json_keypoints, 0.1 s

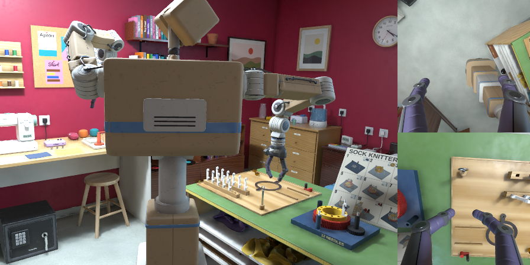R 238 -470 921, 1 0 -100, 86 51 1, 32, tips 0 -25 146, 0 24 146. L 454 279 1206, 0 0 -100, 0 -100 0, 126, tips 0 75 146, 0 -74 147. Base. Camera -1109 48 1380, 97 -12 -19, -12 -99 2
{"right": {"points": [237.0, -470.7, 1040.5, 215.6, -483.5, 920.3, 260.4, -456.8, 920.8], "thumb": [0.0, -24.8, 146.3], "index": [0.0, 24.0, 146.1]}, "left": {"points": [453.9, 279.1, 1325.5, 453.7, 206.3, 1205.4, 453.7, 352.4, 1205.7], "thumb": [0.0, 74.6, 146.0], "index": [0.0, -74.1, 146.5]}, "base": [0.0, 0.0, 0.000]}

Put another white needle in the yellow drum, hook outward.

{"right": {"points": [287.0, -434.3, 1036.8, 265.5, -446.9, 916.6, 310.7, -420.5, 917.1], "index": [0.0, 24.7, 146.1]}, "left": {"points": [454.1, 279.3, 1325.5, 453.8, 206.5, 1205.3, 453.8, 352.6, 1205.6]}}
